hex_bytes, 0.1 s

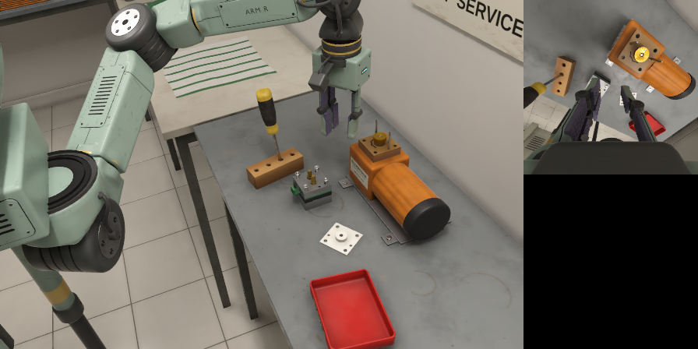R 91 497 710, 0 100 0, 80 0 -60, 34. Base. Camera 665, -7 64 76, 99 11 0

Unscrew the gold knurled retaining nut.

87F8A37D27FC8026BEB75800800800
